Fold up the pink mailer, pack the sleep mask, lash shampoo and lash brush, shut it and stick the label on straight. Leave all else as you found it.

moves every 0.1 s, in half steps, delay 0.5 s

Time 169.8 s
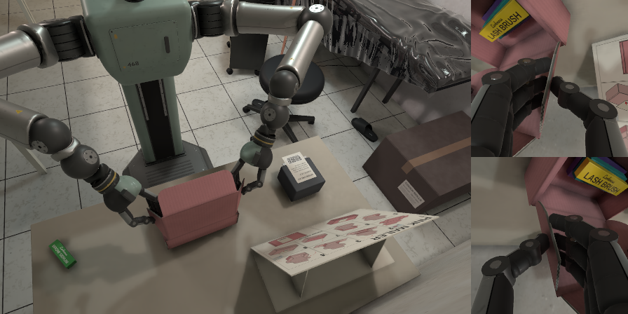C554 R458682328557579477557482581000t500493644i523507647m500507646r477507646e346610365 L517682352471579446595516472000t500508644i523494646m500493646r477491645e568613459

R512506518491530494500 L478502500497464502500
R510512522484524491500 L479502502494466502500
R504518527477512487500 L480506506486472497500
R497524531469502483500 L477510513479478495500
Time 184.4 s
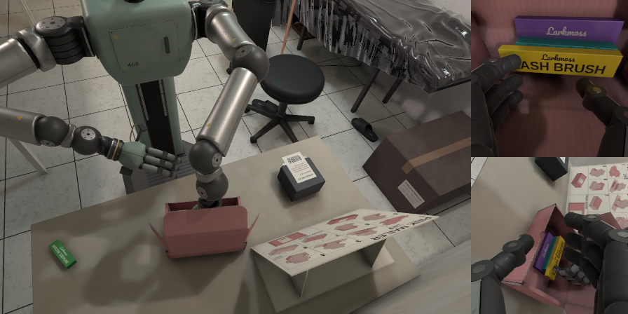C554 R461677362588547497542420458031t500475645i523523647m500523646r477523647e322631377 L492703325492598482600509505058t500539645i523462647m500463647r477463647e521614409

R482490481471482515500i500501500r500501501 L578470551491532516500t500498500i500503500m500503500r500502500e579500579
R485490481470482513500t500497501m500501501 L585454532494532519500t500498501i500504501r500504501
R488492482470484513500 L586444512494532519500t500499500i500501500m500501500r500500501
R489492481471484515500 L577442496490532517500t500488496i500506498m500506498r500506498
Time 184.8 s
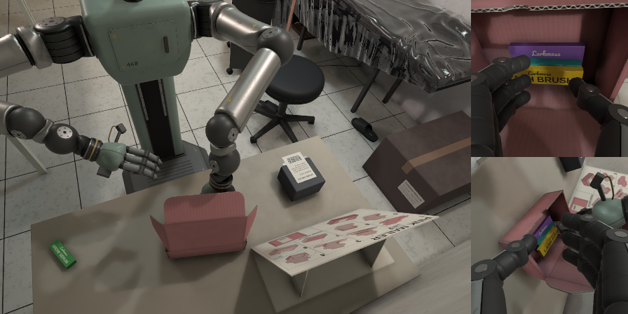C554 R451675356582557498556418486025t500479644i523520647m500521646r477520646e319627381 L504697342487597478599512492034t500527645i523475647m500476647r477475647e543608425

R492492481471482515500 L557444480485528513500t500500501i500501500m500501500r500501500
R492490481470482516500 L538446471478526507500t500496500i500503500m500503500r500503500
R492492481470482516500 L523454470471522503500t500506502i500498501m500497501r500499501
R495492482471482515500 L511464473467514501500
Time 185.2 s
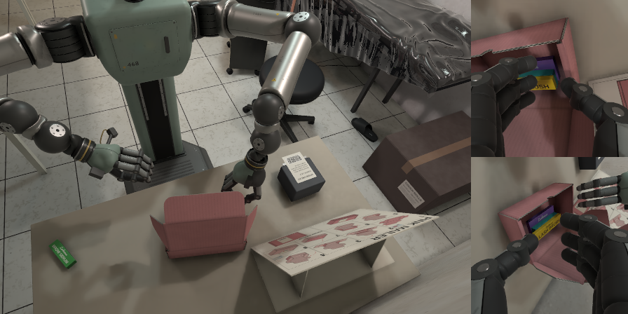C554 R447673352577563495563423509025t500478645i523521646m500521646r477521647e320624380 L520690350471593477593521470026t500523644i523478647m500478647r477477647e557607440

R498492482471482515500 L506470474463510499500
R498492482471484515500 L500476476464506498500
R498492479471484515500 L500486486478502500500
R499492477471482515500
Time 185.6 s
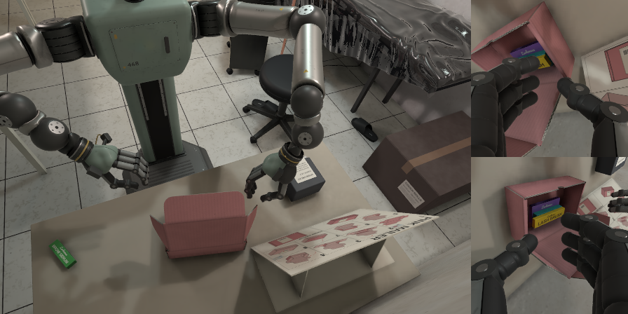C554 R445672348571570490569436534026t500477645i523521646m500521647r477521647e323621378 L531678345459587472582523448019t500518644i523481646m500481646r477480646e558606443

R500494476471482515500e521478488
R503494476471484515500
R508492473471482515500
R515496468473484514500
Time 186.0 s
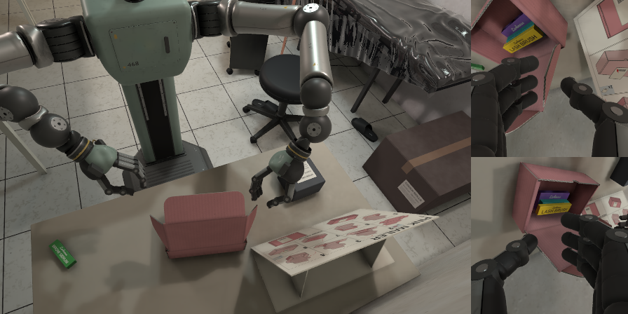C554 R445670343564575483569453555026t500477645i523521646m500521647r477521647e327617375 L532672339457578454579507439025t500522644i523479646m500479646r477480646e563609450

R529508458476486511500
R540518453481490508500
R527514469
R509504492
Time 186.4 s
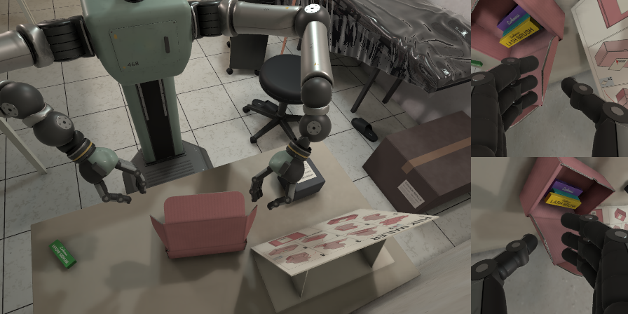C554 R445669337559577475564475572026t500477645i523521646m500521647r477521647e331613373 L532672338457577453579507439026t500522645i523479646m500479646r477480646e563609450

hold
hold
hold
hold
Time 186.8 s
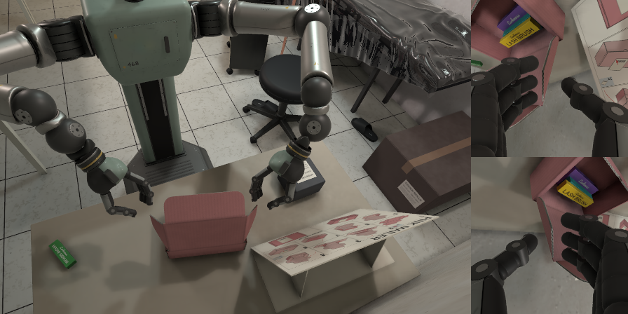C554 R452672327555577468558492581026t500477645i523521646m500521647r477521647e340612368 L532672338457577453579507439026t500522645i523479646m500479646r477480646e563609450

R512516497500502500500 L487516492497502499500
R523532494497504499500t500501500i500499500m500498500r500498500 L477530484t500499500i500501500m500501500r500501500
R525536490t500502500m500499500e528510484 L475536481497502499500
R522530490t500506498i500497499m500497499r500496499e527504486 L478530481t500494498i500503499m500503499r500503499
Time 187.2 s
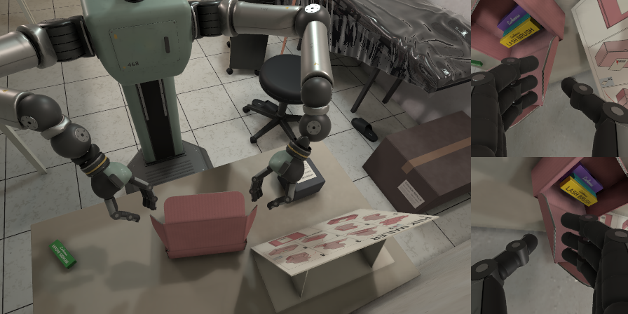C554 R452672327556577468558492581026t500477645i523521646m500521647r477521647e340612368 L532672338457577453579507439026t500522645i523479646m500479646r477480646e563609450

R521528488t500502500i500498500m500497500r500497500 L479528483t500498500i500502500m500502500r500502500
R519526489t500503500r500498500 L483526485t500498500i500501500m500501500e486512473
R510514493t500508498i500496499m500495499r500495499 L492516491t500492498i500505499m500504499r500505499e489504481
R503502501t500501500i500498500m500499500r500499500 Lt500499501i500501501m500502501r500501501
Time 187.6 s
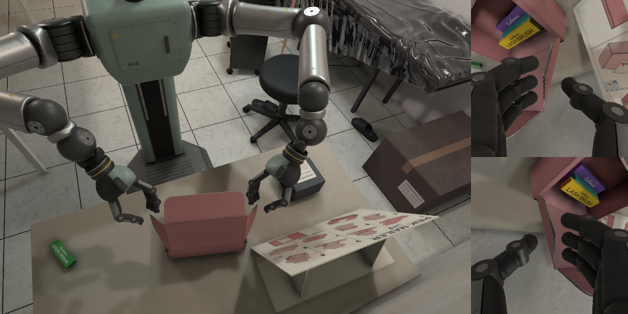C554 R456678325555576466560492580024t500478645i523521646m500520647r477520647e344614365 L529677335456576453578506437025t500522644i523480646m500479646r477480646e562612447

R499498503t500502500m500498500r500498500 Lt500497500i500502500m500502500r500502500
Rt500498502m500500501 Lt500492498i500505499m500505499r500505499
Rt500502501i500497500m500496500r500496500 Lt500500501i500502500m500502500r500502500
Rt500503500i500496500m500495500r500495500 L498498501t500498501i500504500m500504500r500504500
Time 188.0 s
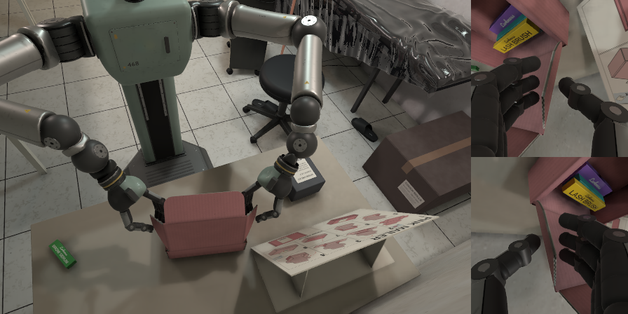C554 R460683323555576466560492580019t500481644i523519646m500518647r477517647e348615363 L525683331456576453578506437020t500519644i523482646m500481646r477482646e561614443

Rt500505500m500495500 Lt500499502i500503501m500503501r500503501
R499498503t500505500i500496500m500495500r500495500 Lt500497501i500504501m500504501r500504501
Ri500496500m500495500r500495500 Lt500496500i500504500m500504500r500505500
Rt500504500i500496500m500495500r500495500 Lt500495500i500505500m500505500r500506500
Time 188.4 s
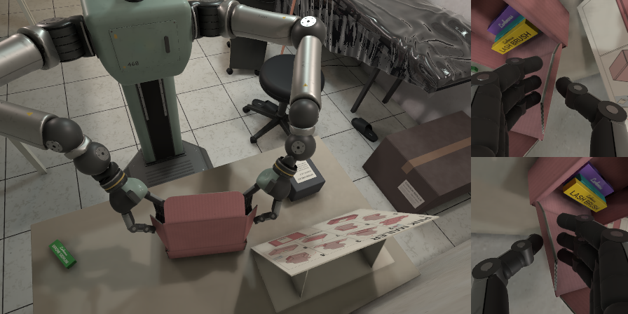C554 R460683323555576466560492580015t500483645i523517646m500516647r477515646e348615363 L525683331456576452578505437010t500513643i523486646m500485646r477486646e561614443

Rt500499500i500496500m500495500r500495500 Lt500495500i500506500m500505500r500506500
Rt500499500i500496500r500499500 Lt500501500m500505500
Ri500496501m500500499 Lt500494497i500503498m500502498r500504498
Ri500496500r500501499 Lt500485492i500507496m500506497r500508496
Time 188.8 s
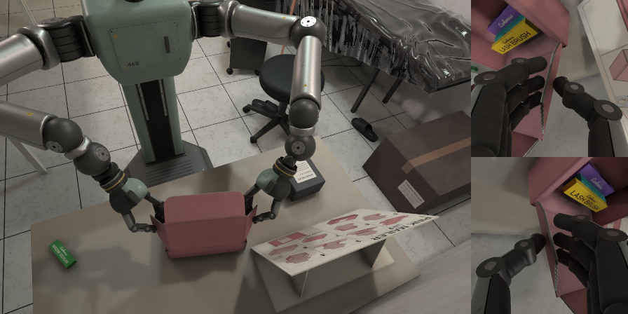C554 R460683323555576466560492580004t500488645i523512646m500510647r477509647e348615363 L525683331456576452578505437006t500512645i523489647m500488647r477489647e561614443

Rt500506498i500499499m500496499r500496499 Lt500476487i500510495m500509495r500512494
Rt500515494i500495497m500491497r500491497 Lt500475486i500511495m500511495r500513493
Rt500523488i500491495m500486495r500486495
Rt500523486i500489494m500486493r500486493 Lt500477487i500512494r500514493
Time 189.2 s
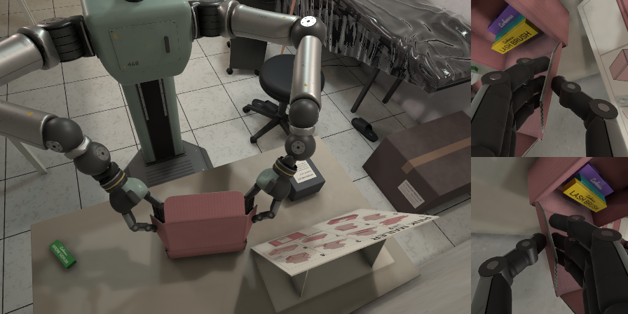C554 R460683323555576466560492580001t500487645i523508646m500506647r477507647e348615363 L525683331456576452578505437001t500511646i523493647m500493647r477493648e561614443

Rt500523487m500485493r500486493 L499498503
R499498506502502499500i500489495 L499498506501498502500
R501500519503514493500r500486493 L489500520501486504500
R502502535503526486500 L480500535501472509500
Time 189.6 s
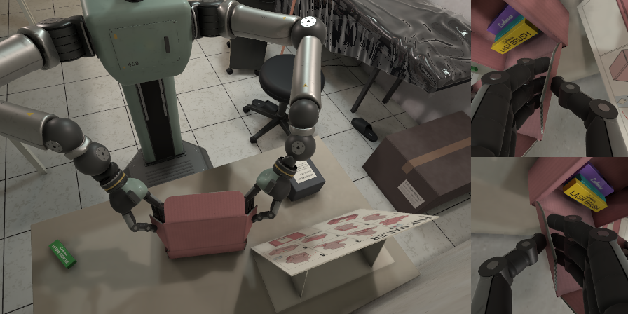C554 R460683323555576466560492580000t500490645i523506646m500505647r477505647e348615363 L525683331456576452578505437000t500508644i523493646m500493646r477494647e561614443

R504502541503534486500 L478500542502466511500
R505500540502536489500 L477500540501466509500
R508502536500534490500 L478500535500466507500
R508502533500532490500 L477500533499464506500
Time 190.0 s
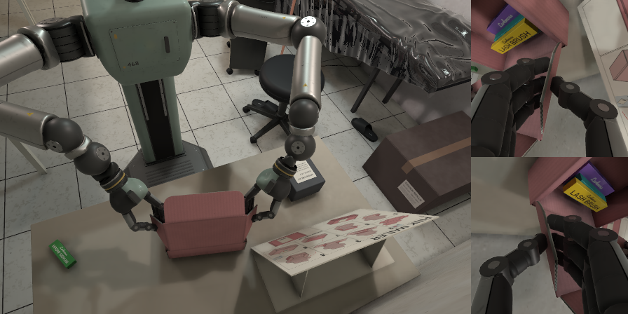C554 R460683323555576465561491579000t500490644i523505645m500505647r477505647e348616363 L525683332457576452579506439000t500508644i523494646m500493646r477494647e562614445

R505500521500520493500 L475500531498464504500
R501500509 L473500531497466502500e503498508
R498500501500502500500 L472500529497466502500e498496497
L470498528498466504500e494496487
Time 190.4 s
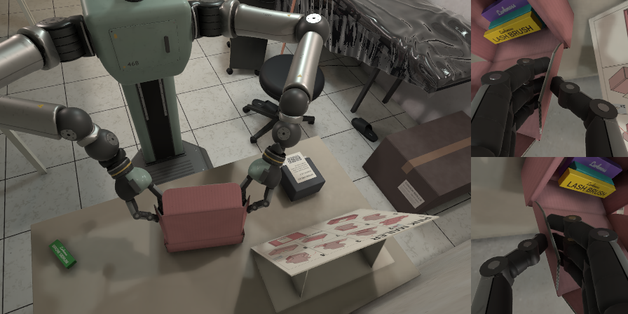C554 R461684331552571453578484561000t500491644i523505646m500505647r477505647e351616362 L520684340465574443591512461000t500508644i523494646m500493646r477493647e567617454

L472500526499466506500e490490482
Re503494501 L474500525498466504500
Rt500522488i500489495m500484492r500486493 L473500524498466504500
L474498523498468504500
